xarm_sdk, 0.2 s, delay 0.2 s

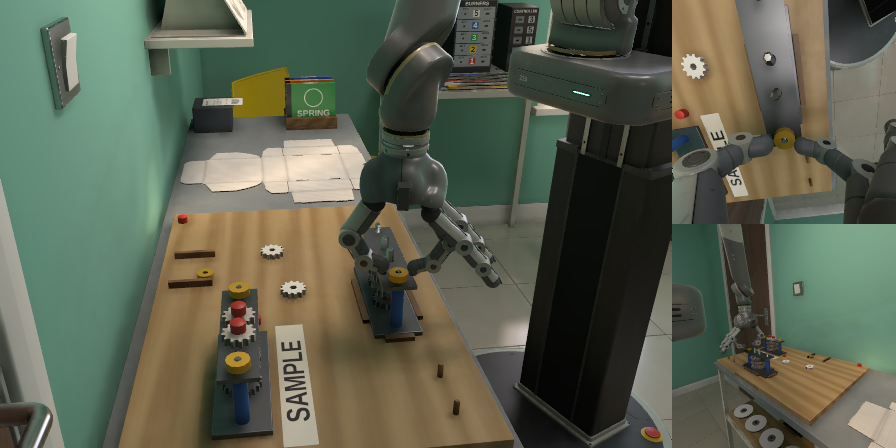R 547 139 115, 0 0 -100, -81 58 0, 24, tips 0 -25 158, 30 124 157, 0 22 160, -30 124 157. Base. Camera 1016 761 555, -46 -78 -43, -86 51 0
arm.set_servo_cartesian([547.3, 139.0, 115.4, -179.8, -0.1, -125.8])
arm.set_gripper_position(133)
arm.move_thumb(0.0, -24.8, 157.9)
arm.move_index(30.3, 124.0, 157.2)
arm.move_middle(0.0, 22.3, 160.0)
arm.move_ring(-30.3, 124.5, 156.8)
base.move(0.0, 0.0, 0.0)

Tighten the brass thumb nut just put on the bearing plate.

arm.set_servo_cartesian([547.0, 138.9, 115.3, -179.8, -0.1, -136.7])
arm.set_gripper_position(18)
arm.move_thumb(0.0, -19.2, 157.9)
arm.move_index(30.3, 124.3, 157.0)
arm.move_middle(0.0, 18.1, 159.0)
arm.move_ring(-30.3, 124.5, 156.7)
base.move(0.3, 0.0, 0.0)
